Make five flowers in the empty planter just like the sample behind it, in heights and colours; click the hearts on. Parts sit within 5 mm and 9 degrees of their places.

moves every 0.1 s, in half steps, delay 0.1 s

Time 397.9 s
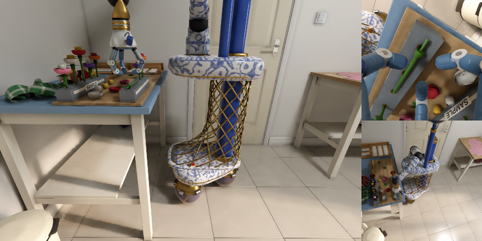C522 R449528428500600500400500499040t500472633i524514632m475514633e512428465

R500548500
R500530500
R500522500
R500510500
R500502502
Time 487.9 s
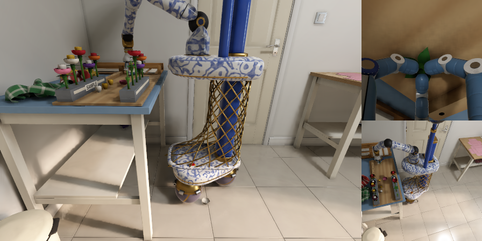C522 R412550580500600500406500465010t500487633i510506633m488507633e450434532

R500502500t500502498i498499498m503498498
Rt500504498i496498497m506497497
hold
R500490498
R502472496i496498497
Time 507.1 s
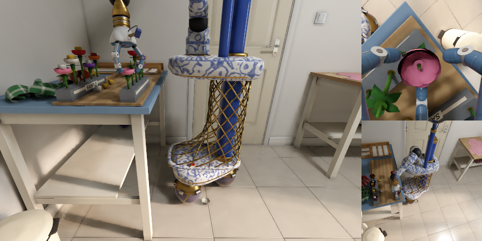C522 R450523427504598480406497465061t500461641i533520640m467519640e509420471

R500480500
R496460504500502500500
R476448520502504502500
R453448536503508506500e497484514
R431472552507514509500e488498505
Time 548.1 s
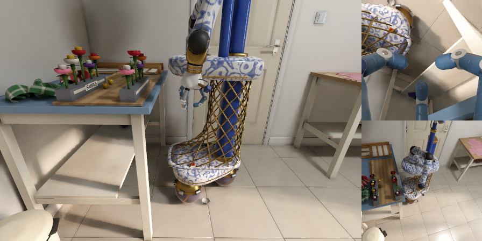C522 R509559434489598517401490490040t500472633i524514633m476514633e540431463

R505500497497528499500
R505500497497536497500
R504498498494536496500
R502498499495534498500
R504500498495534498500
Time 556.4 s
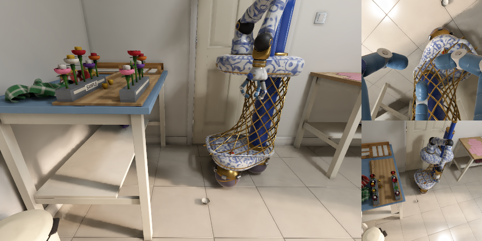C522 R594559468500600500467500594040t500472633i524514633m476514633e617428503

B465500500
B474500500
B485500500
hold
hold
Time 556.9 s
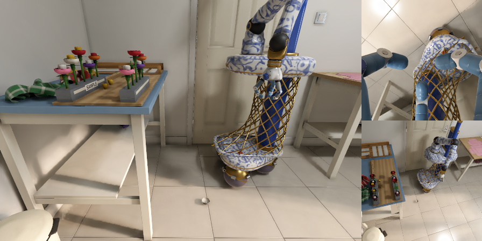C522 R608559469500600500467500594040t500472633i524514633m476514633e634428503

hold
hold
R500500500
R500504500
R500510500e500510500
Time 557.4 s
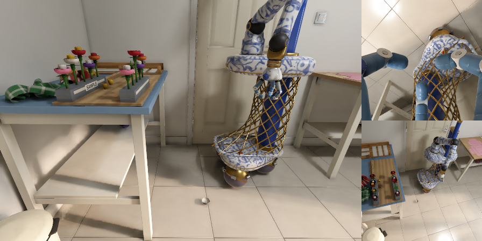C522 R608559469500600500467500594040t500472633i524514633m476514633e634428503

R500516500e501518503
R499522502e501524503
R499528502e500530500
R500536500e500536500
R500542500e500542500
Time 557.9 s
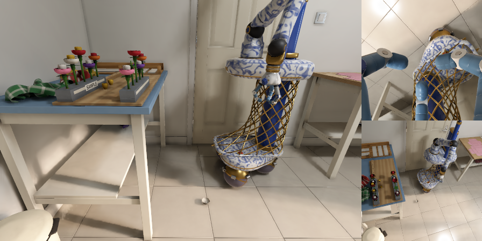C522 R608566469500600500467500594040t500472633i524514633m476514633e634433503

R500546500e499546497
R500552500e498548495
R500548500e497546497
R500544500e498544499
R500540500e499540502
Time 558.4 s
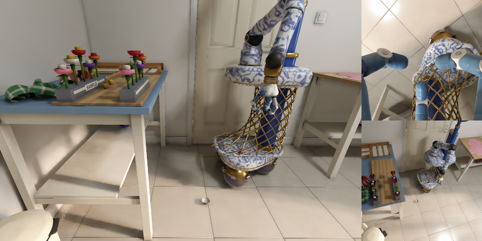C522 R608578469500600500467500594040t500472633i524514633m476514633e634446502

R500542500e500542500
R500542500e500542500
R500542500e500542500
R499538502e502540501
R499536502e502538501
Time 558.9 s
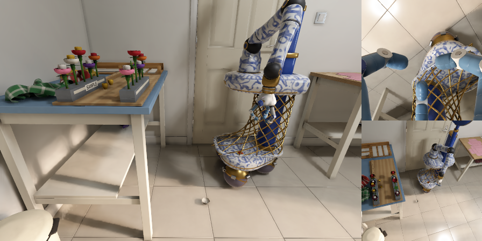C522 R608591468500600500467500594040t500472633i524514633m476514633e634457502

R500536500e499536502
R500540500e500540500
R500542500e500542500
R500544500e500544500
R500542500e500542500
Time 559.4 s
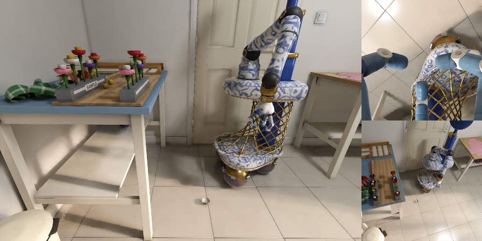C522 R608602469500600500467500594040t500472633i524514633m476514633e634468502

R500540500e500540500
R500538500e500538500
R500538500e500538500
R502538501e500538500
R500538500e500538500
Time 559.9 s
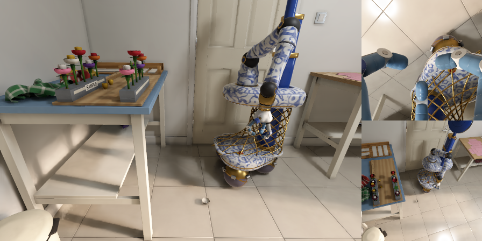C522 R608613469500600500467500594040t500472633i524514633m476514633e634479502

R500540500e500540500
R500538500e500540500
R499538502e499538502
R499540502e500540500
R500540500e500540500
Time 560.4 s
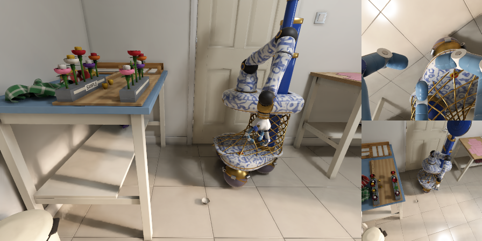C522 R608623469500600500467500594040t500472633i524514633m476514633e634490502

R501538498e502538501
R500540500e500540500
R500538500e499538502
R500540500e500540500
R500540500e500540500
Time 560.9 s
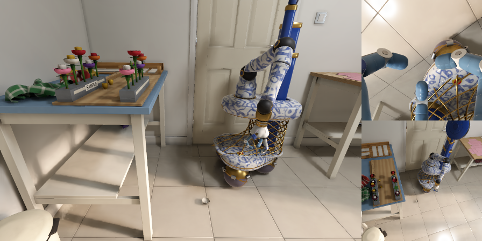C522 R608634469500600500467500594040t500472633i524514633m476514633e634501502

R500540500e500540500
R499540502e500540500
R499540502e500540500
R500538500e502540501
R500536500e502538501
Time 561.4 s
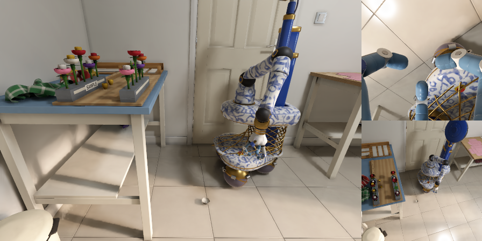C522 R608644469500600500467500594040t500472633i524514633m476514633e634512502

R500538500e500538500
R500538500e498538499
R500536500e499538502
R500532500e502536505
R500524500e504530506
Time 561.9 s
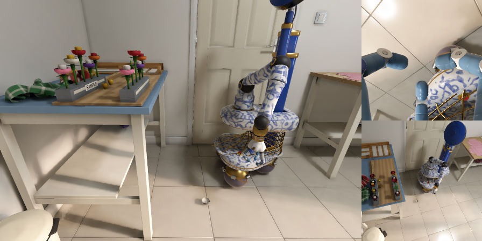C522 R608655469500600500467500594040t500472633i524514633m476514633e634523502

R500518500e501520503
R500514500e500514500
hold
hold
hold
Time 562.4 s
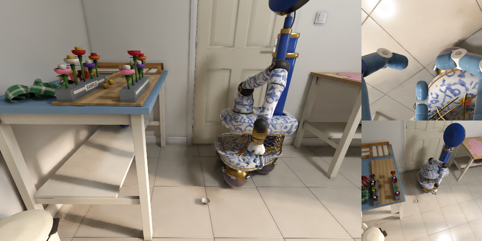C522 R608659469500600500467500594040t500472633i524514633m476514633e634528503

hold
R500502500
R500512500e500512500
R500526500e500526500
R500538500e500538500
R500548500e499546497
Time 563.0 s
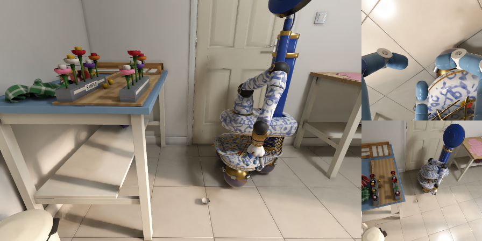C522 R608663469500600500467500594040t500472633i524514633m476514633e634531503

R500554500e498550495
R500548500e497546497
R500540500e500540500
R500538500e500538500
R500538500e500538500
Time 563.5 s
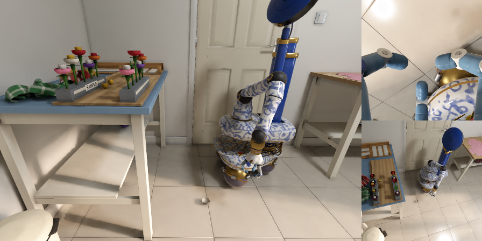C522 R608676469500600500467500594040t500472633i524514633m476514633e634543502

R500538500e499538502
R499540502e499542502
R499542502e502542501
R500540500e502540501
R501532498e502534505
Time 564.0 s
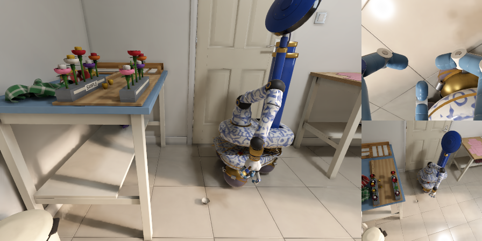C522 R608686469500600500467500594040t500472633i524514633m476514633e634554502

R500516500e504522506
R500504500e501506503
hold
R500502500
hold
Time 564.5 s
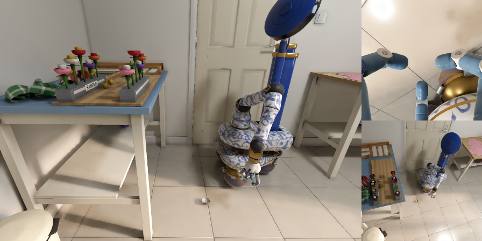C522 R608690469500600500467500594040t500472633i524514633m476514633e634559503

hold
R478508507500498500500t500495501i504503501m495502501
R454516515500494500500t500492506i509506508m490505508
R429524523500486500500t500489509i510506509m490506509
R410530528500476500500i507504507m493504507
R401534531500470500500t500494505
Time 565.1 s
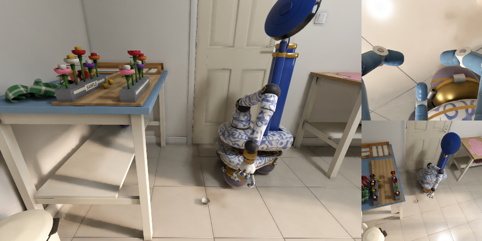C522 R599694471500600500462500592057t500464638i532519639m468518639e626560501

R403534530500468500500t500498501
R403540530500466500500t500498501
R408548529500466500500t500501499
R415560528497466501500
R424568525497468501500t500501499
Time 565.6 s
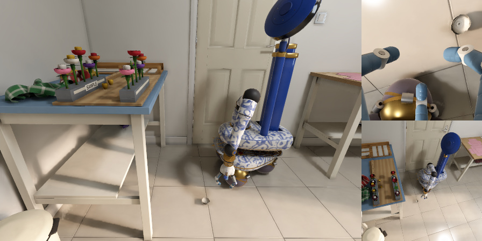C522 R572705480500600501435499576065t500459643i535520642m465520642e599568499

R430580521498468499500
R440586518500468500500
R449592517499472502500
R456590513497478501500
R466574511497488501500
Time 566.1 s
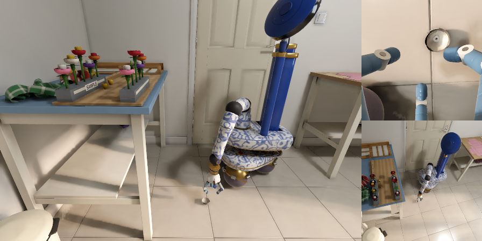C522 R554727485500600501416500554064t500460642i535520642m465520642e578588501

R478554507
R488528504
hold
R500500500
R500500500500500500500
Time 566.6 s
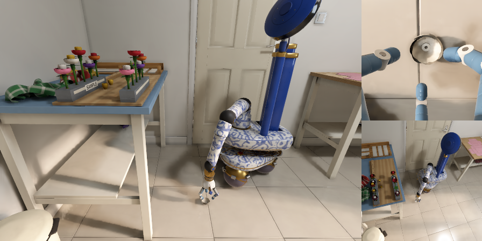C522 R549739487500600500413500549064t500460642i535520642m465520642e572600503

hold
hold
R491524495
R485548490
R489552494
R497540497
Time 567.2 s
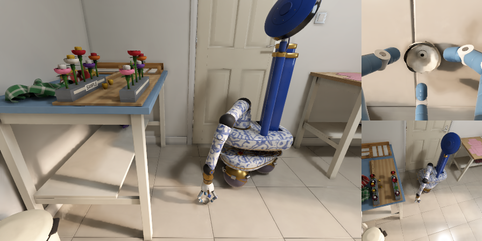C522 R547745486500600500413500549064t500460642i535520642m465520642e573606503

R500526500
R500514500
hold
hold
hold
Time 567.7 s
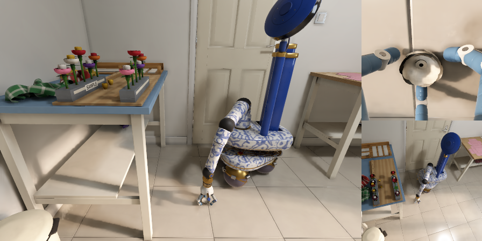C522 R547751486500600500413500549064t500460642i535520642m465520642e573613504

Rt500504496i495497494m505497494
Rt500506494
Ri496497494m504498494
Rt500502497i496498495m504498495
Ri496498497m504498497
Rt500501499i500500499m500500499
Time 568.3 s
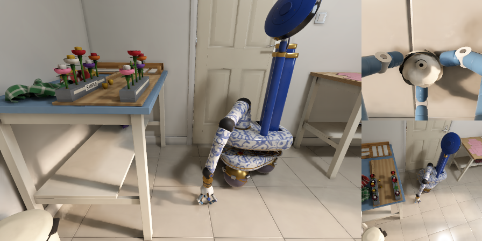C522 R547751486500600500413500549052t500466636i530517635m470517636e573613504

Rt500501503i498499500m502499500
Ri496498499m504498499
R500490500m505497499
R500472500t500504497i494497497m506497497
R500446500
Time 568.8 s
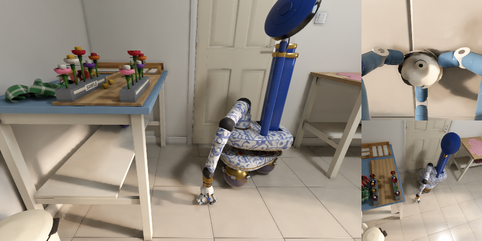C522 R547750486500600500413500549049t500465639i528516634m472516634e573612504

R500420500500496500500
R500406500501488498500
R500400500501478498500t500504498i496497498
R500398500501470498500m504498498
R500396500503464499500
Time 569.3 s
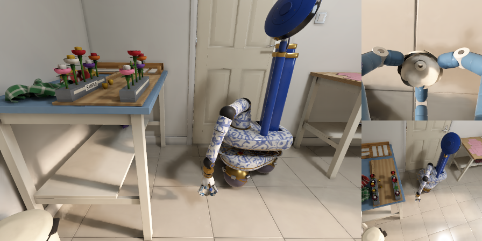C522 R547732486500600499410500543048t500466637i527515633m473515633e572591504

R500396500502462501500
R500398500502464501500
R498398499503464499500
R498398499503462499500
R500398500501464498500
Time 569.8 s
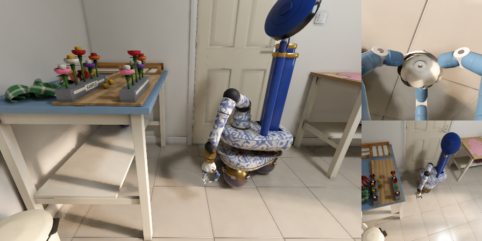C522 R547701486499600499400499508048t500466636i527515633m473515633e577566510

R500398500501466498500
R498408499503472499500
R500432500503484499500
R500458500
R498480499
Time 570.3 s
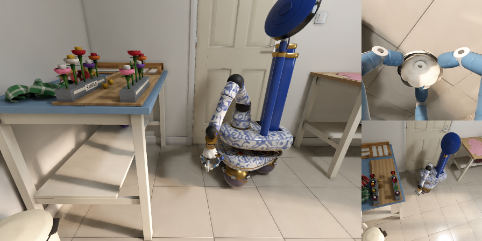C522 R547677486500600500402500482048t500466636i527515633m473515633e583549519

hold
hold
hold
R500474500
R500444500
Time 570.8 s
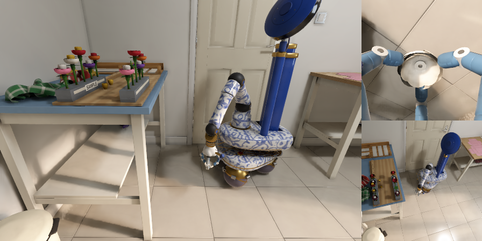C522 R547674486500600500402500481048t500466636i527515633m473515633e583548520

R500416500i496498499m503497499
R500398500
R500388500
R500384500
R500386500
